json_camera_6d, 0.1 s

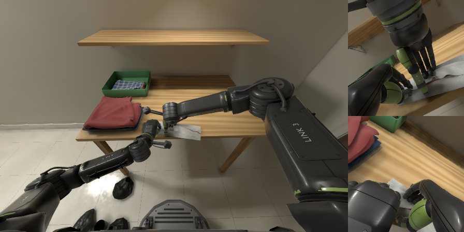R -40 70 642, -14 77 62, 10 -62 78, 42, tips 15 18 125, 21 75 125, 4 75 125, -13 76 122, -27 78 109. L -86 73 644, 14 24 96, 3 97 -24, 0, tips 16 -43 125, 24 -54 127, 3 -45 125, -13 -47 122, -28 -49 110. Base. Head 0 46. Camera 532, 0 -70 -72
{"right": {"position": [-0.040, 0.070, 0.642], "rotation": [-0.985, -0.174, -0.005, 0.105, -0.615, 0.781], "gripper": 0.042, "thumb": [0.015, 0.018, 0.125], "index": [0.021, 0.075, 0.125], "middle": [0.004, 0.075, 0.125], "ring": [-0.013, 0.076, 0.122], "little": [-0.027, 0.078, 0.109]}, "left": {"position": [-0.086, 0.073, 0.644], "rotation": [0.989, -0.060, -0.134, 0.026, 0.969, -0.244], "gripper": 0.000, "thumb": [0.016, -0.043, 0.125], "index": [0.024, -0.054, 0.127], "middle": [0.003, -0.045, 0.125], "ring": [-0.013, -0.047, 0.122], "little": [-0.028, -0.049, 0.110]}, "base": [0.000, 0.000, 0.000], "head": [-0.001, 0.800]}

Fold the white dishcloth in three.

{"right": {"position": [-0.040, 0.070, 0.643], "rotation": [-0.985, -0.174, -0.005, 0.104, -0.613, 0.783], "gripper": 0.043, "thumb": [0.015, 0.018, 0.124], "index": [0.021, 0.075, 0.125], "middle": [0.004, 0.077, 0.126], "ring": [-0.013, 0.076, 0.121], "little": [-0.027, 0.078, 0.109]}, "left": {"position": [-0.086, 0.067, 0.650], "rotation": [0.989, -0.059, -0.134, 0.025, 0.969, -0.244], "gripper": 0.000, "thumb": [0.019, -0.072, 0.110], "index": [0.019, -0.036, 0.119], "middle": [0.005, -0.039, 0.121], "ring": [-0.013, -0.048, 0.121], "little": [-0.028, -0.049, 0.109]}, "base": [0.000, 0.000, 0.000], "head": [-0.001, 0.801]}
